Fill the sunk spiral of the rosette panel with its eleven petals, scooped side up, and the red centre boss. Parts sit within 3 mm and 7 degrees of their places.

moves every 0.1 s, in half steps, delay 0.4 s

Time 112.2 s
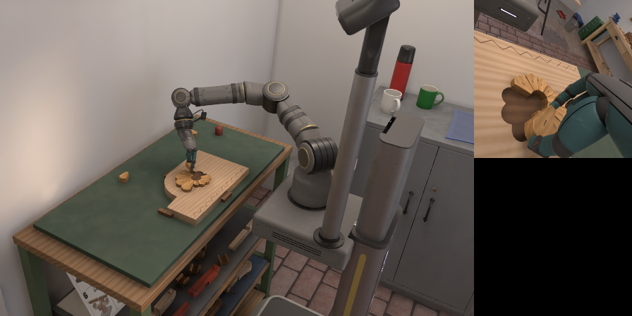C532 R483715579499600500531500405027t513513604i512567605m505538554e550661605

hold
hold
hold
R500504500
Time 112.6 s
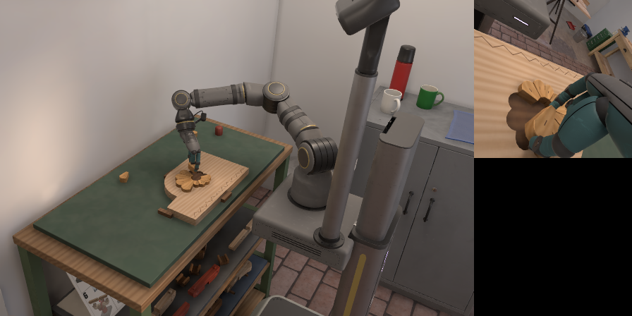C532 R484715579499600500537500407026t512513604i512567605m505538554e550662606

R500508500
R500514500
R498516501
R497516499
R497516499
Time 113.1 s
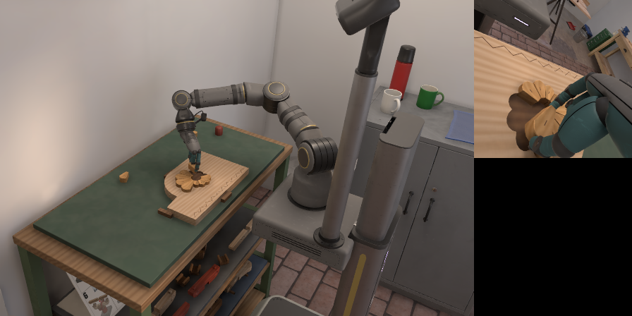C532 R484716578499600500537500407026t512513604i512567605m505538554e550662606

R499518498
R500518500
R499516503
R498514504
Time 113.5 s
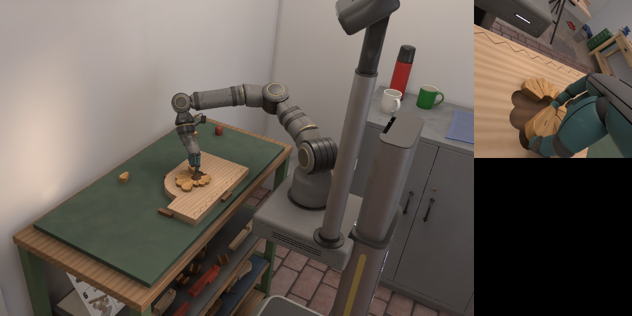C532 R484718578499600500537500407026t512513604i512567605m505538554e549663606

R497510506
R495508507t502507499
hold
hold
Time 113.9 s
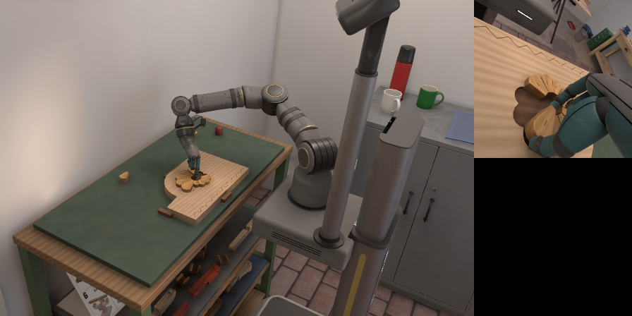C532 R484721578499600500537500407026t512513604i512567605m505538554e549664606

hold
hold
R501500502501498497500t500504500i501496500
Rt500499500i500499500
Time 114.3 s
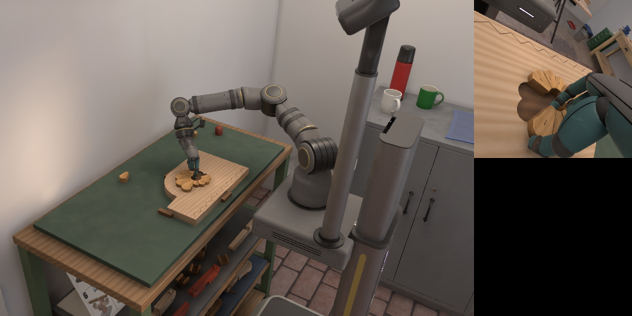C532 R483722579499600500537500407026t513513604i512567605m505538554e548665606

Ri500501500
R500498500500500500500t500498500i500501500
Rt500498500i500502500
R500494500t500497500i500503500
R500484500t500495500i500504500m500499503
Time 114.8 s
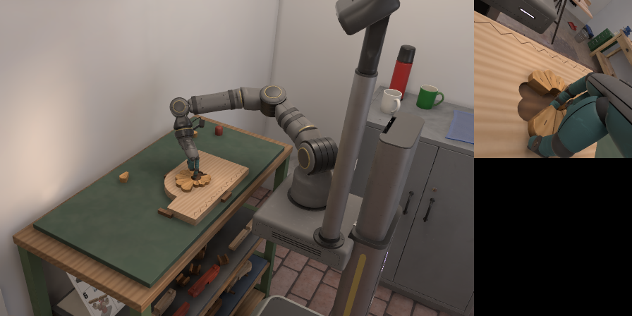C532 R483722579501600500537500407029t513512604i512568605m505538554e548665606

R501474502m500500505e504482495
R500464504500504500500m500500505
R501460509500510500500t499500500i501499500m500500505
R499462519500520500500
R498466529500528500500t500501500i500499500
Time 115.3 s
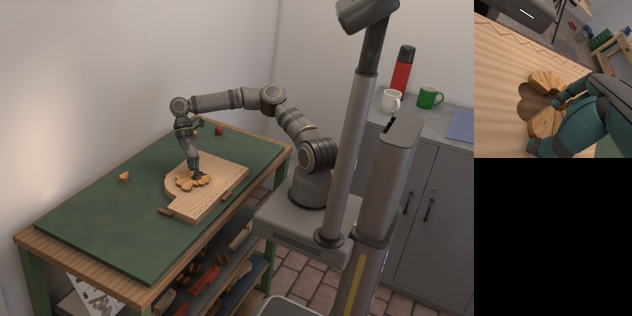C532 R483720579500600500537500407035t513508604i512572605m505537557e548664605

R499474538498538501500
R498482543498546501500m500500501
R498490548500550500500
R497496550500552500500
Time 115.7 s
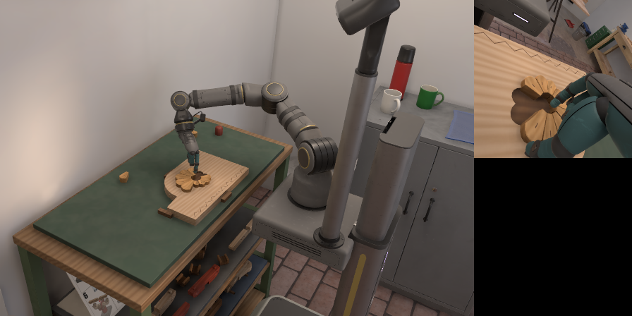C532 R483715581500600500532500405035t512507604i513572605m505537561e550661605

R497498550500554500500
R497500550500554500500
R497498550500554500500
R497500550500554500500
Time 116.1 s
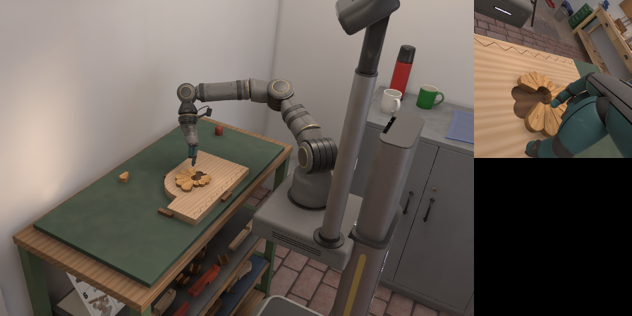C532 R483712588500600500505500400034t513508604i513572605m505537562e556659608

R498498552500554500500
R497500550500552500500
R497500550500552500500
R497500550501552502500
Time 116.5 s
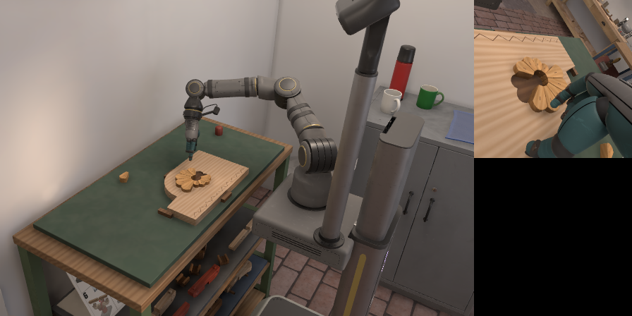C532 R482712596500600500476500403034t513508604i512572605m505537562e562658609

R497498550501554502500
R497498550500554500500
R497498550500554500500e525476492
R497500550500552500500e522474490
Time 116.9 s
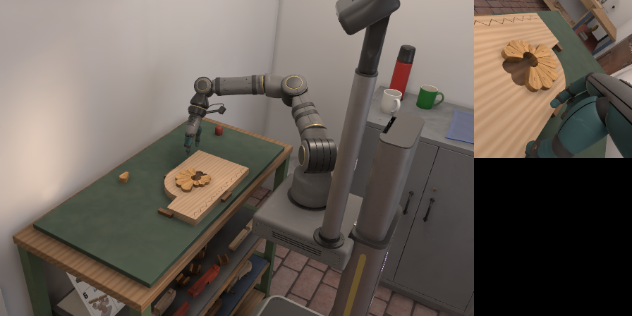C532 R482712603500600500453500412034t513508604i512572605m505537562e567656610

R497500550500552500500
R497500550500554500500
R497500550500554500500
R497498550501554502500
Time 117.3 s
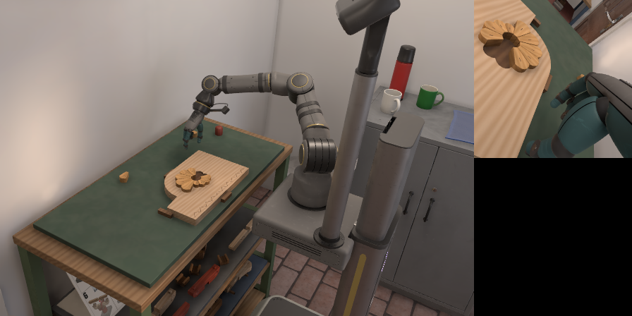C532 R481712611500600500428500431034t513508604i512572605m505537562e572653609

R497498550501552502500
R497498550501552502500
R497500550500552500500
R497500550500554500500
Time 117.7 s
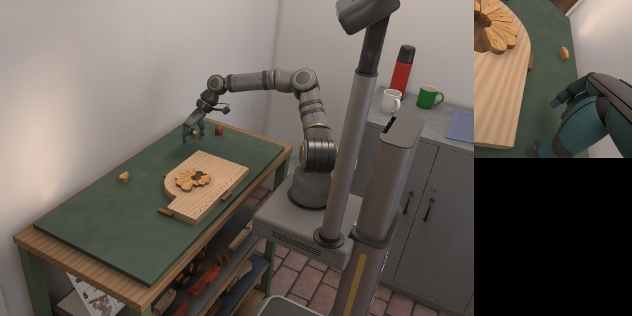C532 R481712618500600500413500451034t513508604i512572605m505537562e574649608

R497500550500554500500
R497498550500554500500
R497498550500552500500
R496498549501552502500
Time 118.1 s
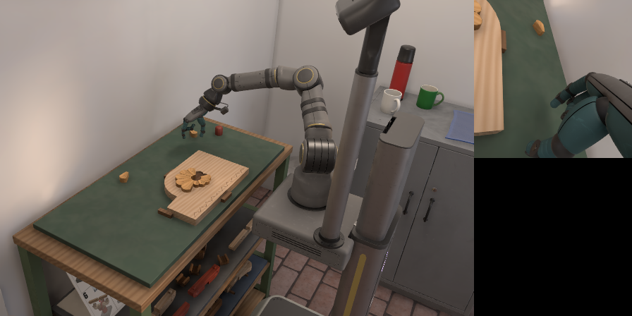C532 R480712627500600500402500481034t513508604i512572605m505537562e575645605

R497498550501552502500
R496498549503554501500
R495498551500554500500e470482476
R495498551500554500500e471490482
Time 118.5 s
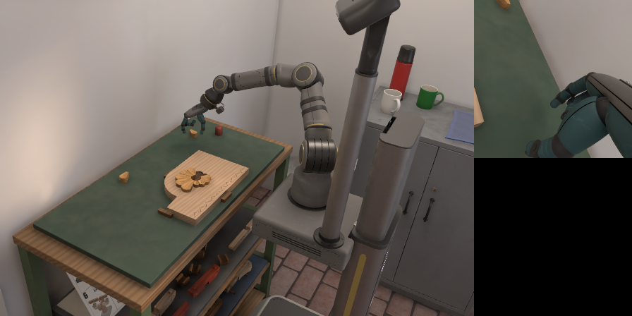C532 R480712634500600499400500509034t513508604i512572605m505537562e573641602

R497498550500554500500e472496488
R497502550502554499500e472500491
R497504550502552499500e468504493
R497508550503552501500e467508496
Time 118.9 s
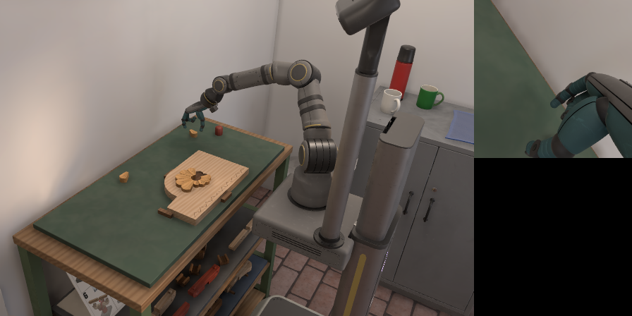C532 R479712642500600499407500537034t513508604i512572605m505537562e568638598

R497510546501550502500e469512499
R496510541501546502500e472514503
R498508532500536500500e479514503
R497506523500524500500e483512503
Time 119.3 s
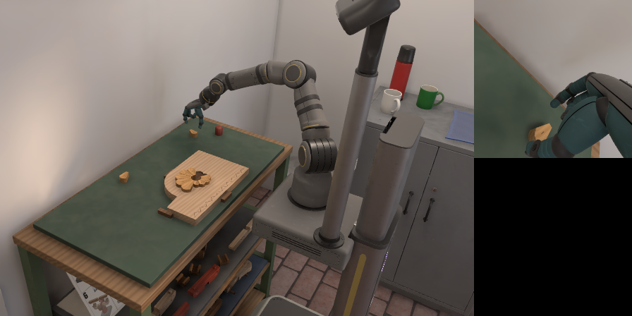C532 R479713649500600500419500558034t513508604i512572605m505537562e564639597

R499504514500514500500e490508503
Re496504500
hold
hold
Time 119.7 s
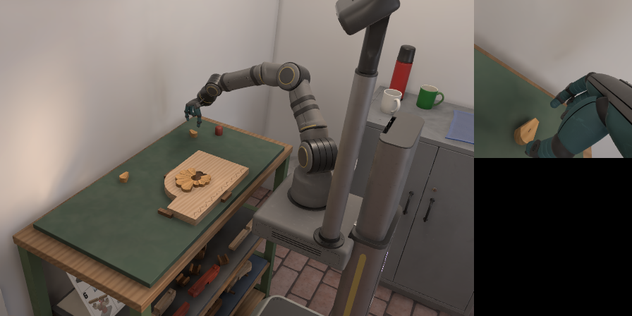C532 R479715655500600500435500576034t513508604i512572605m505537562e560641598

hold
R500512500e501506506
R502524499e503512512
R502536499500502500500e504518519
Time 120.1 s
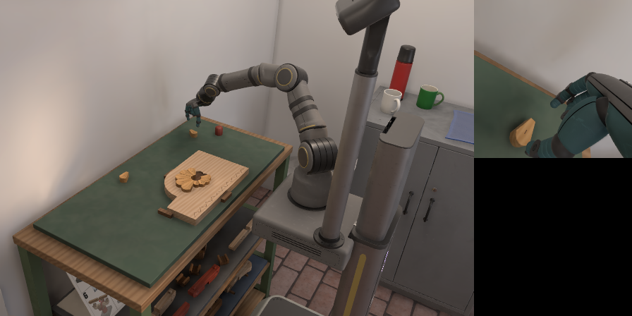C532 R478715656500600500438500578034t513508604i512572605m505537562e559641598

R502542499e505520520
R500542500e505522520
R500542500t500503500i500497500e505524520
R500534500t500505500i500495500e504522519
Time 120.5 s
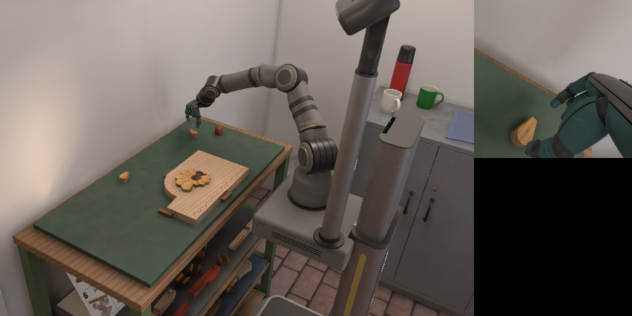C532 R479718656500600500438500578034t513508604i512572605m505537562e560643599

R500526500t500505500i500495500e504518514
R500516500t500504500i500495500e506514510
Rt500504500i500495500e506512510
Rt500504500i500495500
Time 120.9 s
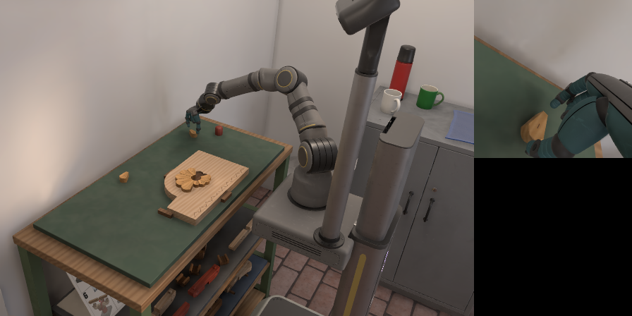C532 R479724656500600500438500579031t513510604i513569605m505537562e560646602

Rt500504500i500495500e508508509
Rt499500500i500499500
Rt500504499i501495499m500500499
Rt500508499i501491498m500500497
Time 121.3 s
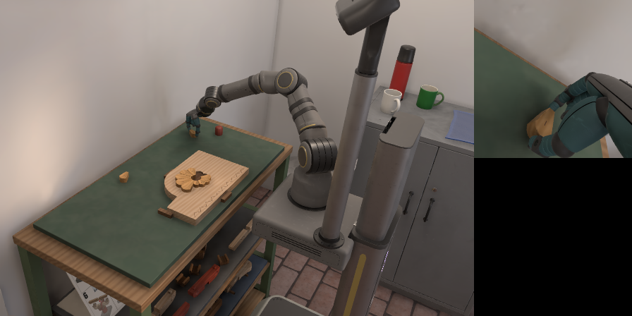C532 R479726656500600500438500579023t513514604i513563605m505537562e561648604

Rt501511499i501489498
Rm500500497
Rt501511498i501489498m500500497
Rt501505499i501495499
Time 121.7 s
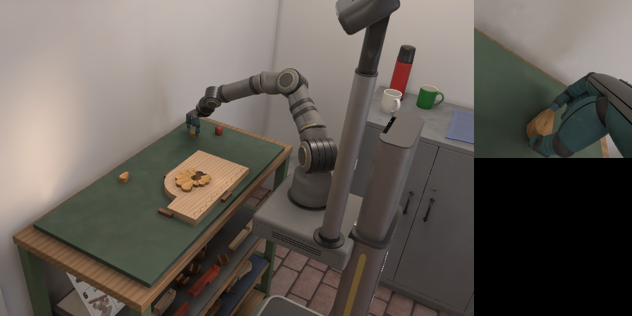C532 R479726656500600500438500579022t513515604i513562605m505537561e562649605

R500492500t500504500i500496500m500500497
R500482500e511500503
R500466500i500496500m500500499e516498504
R500452500m500500501e520494502
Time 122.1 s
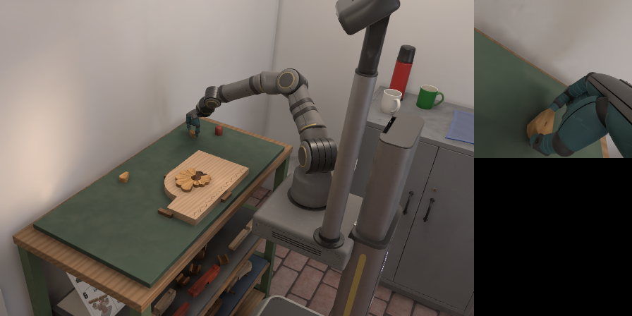C532 R479726656500600500438500579022t513515604i513562605m505537557e562649605

R502444496500496500500
R505442488500490500500
R509448476500480500500
R514458464500472500500
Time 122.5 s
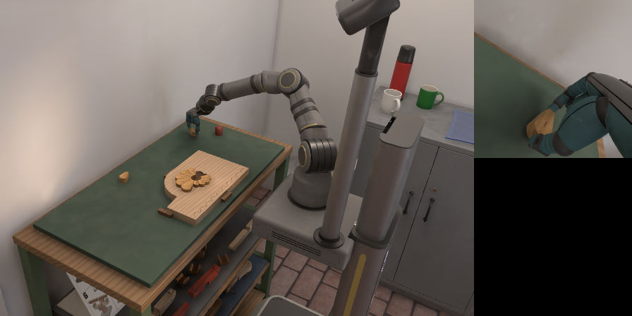C532 R479722656500600500438500579022t513515605i512562606m505537556e564649605

R518474452500462500500
R522486443500454500500
R524494437500450500500
R524496435500448500500
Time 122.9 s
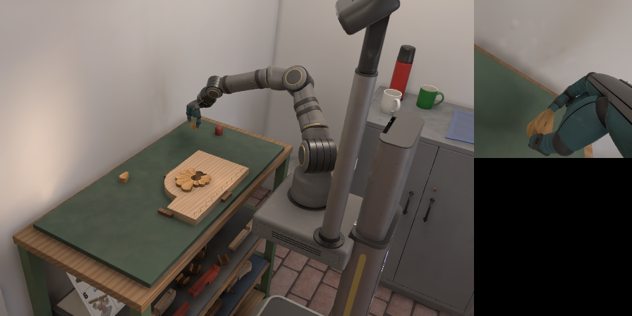C532 R480714653500600500432500573022t513515605i512562606m505537557e568646604

R524498435500448500500e556504504
R526500434500448500500
R526500434500448500500t501507499i501492499
R526500434497448499500i501493499
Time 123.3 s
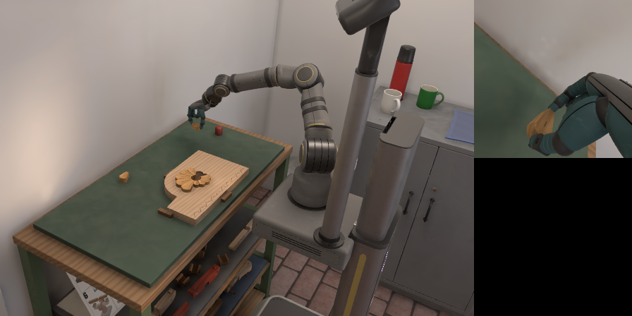C532 R484712643500600501414500551022t513515605i512562606m505537557e577644604

R524498435497448499500i501493499m500500499
R524498435498448501500i501494499
R523498433500446500500t500507499i501493499
R524500435500446500500t500508499i501492499
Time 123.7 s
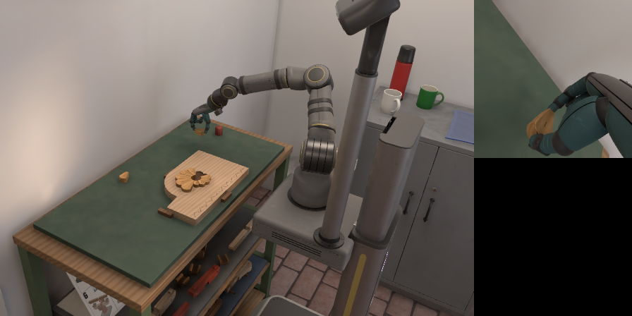C532 R488713632500600500403500526022t513515605i513562606m505537557e585646606

R524500435500446500500t500506499i500495499
R524500435499448498500
R524498435500448500500m500500501
R523498433499448498500
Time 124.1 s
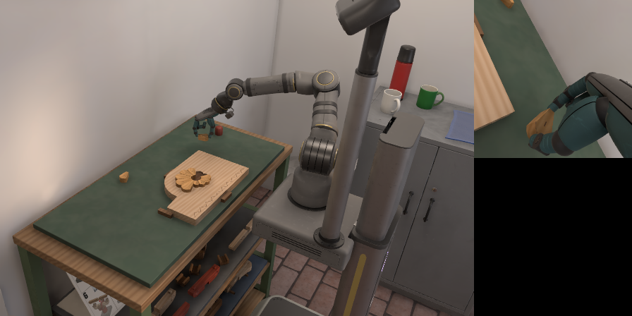C532 R491712623500600501400500502022t513515605i513562606m505537556e592651608

R526500434500448500500
R526502434499448498500e507516505
R524502435498448501500e501506502
R524504435497448499500e497504502
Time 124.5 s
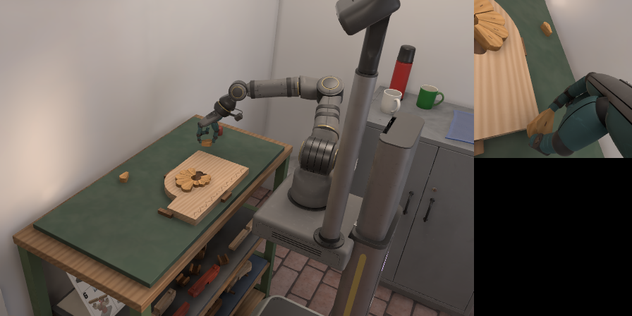C532 R495712613500600501403500474022t513515605i512562605m505537557e596657610

R522504438497450499500e497500502
R520506444499456498500e491496501
R514504457500466500500e493494500
R510504469500476500500
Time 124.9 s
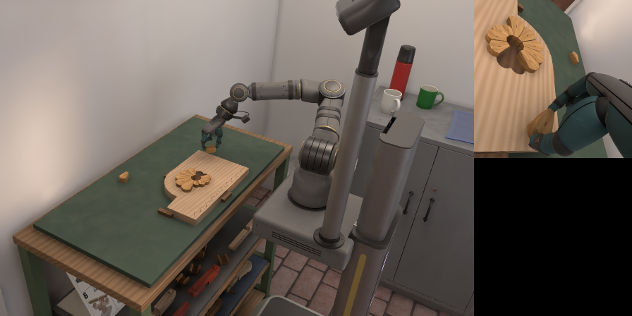C532 R499713603500600500414500448022t513515605i512562605m505537557e597659611

R506502483
hold
hold
hold
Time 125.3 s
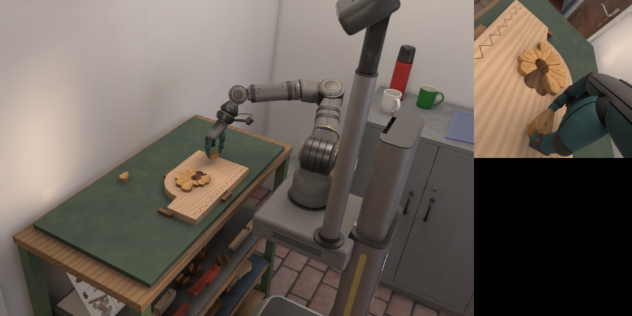C532 R501713595500600500427500432022t513515605i512562605m505537557e596659611

hold
B500505500
B500517500
B500533500
B500544500
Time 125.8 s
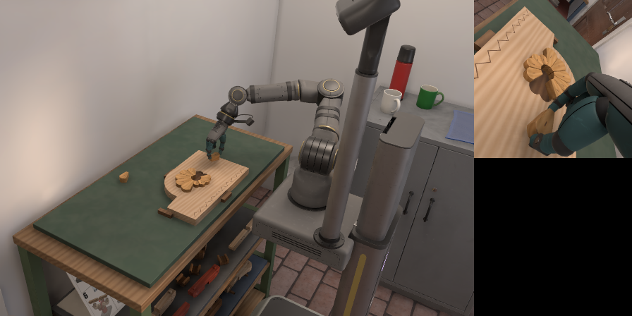C532 R502714594500600500429500430022t513515605i512562605m505537557e596659611

B500545500
B500536500
B500519500
hold
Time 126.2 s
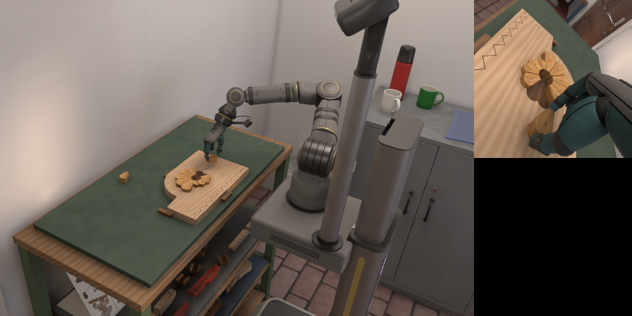C532 R497714587500600500429500430022t513515605i512562605m505537557e590659601

hold
hold
hold
hold
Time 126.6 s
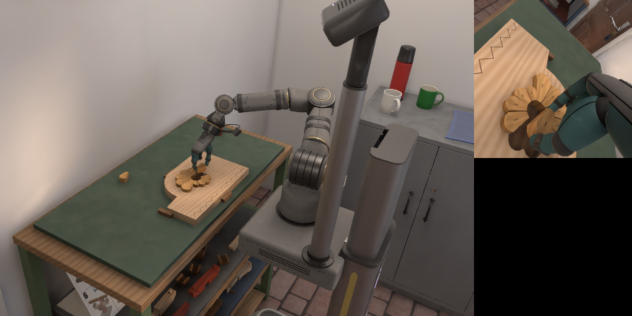C532 R491714575500600500429500430022t513515605i512562605m505537557e585659592

hold
R503508501
R504516500499498498500
R504518500
